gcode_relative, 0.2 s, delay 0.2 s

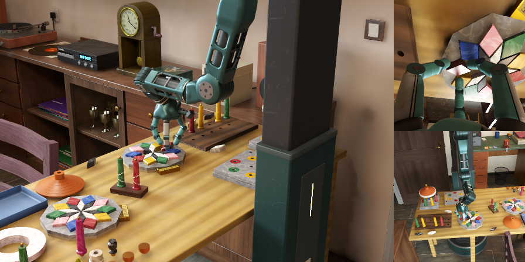R 401 -34 881, 0 0 -100, 35 94 0, 40, tips 0 -29 152, 22 13 152, -27 15 152. Base. Camera -837 1210 1615, 62 -69 -37, -75 -67 0

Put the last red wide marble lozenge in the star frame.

G91 G1 X0.8 Y2.3 Z4.1 A0.0 B0.0 C0.0 S41.8
M100 (index) 1.4 0.8 0.1
M100 (middle) 0.9 -0.4 0.3
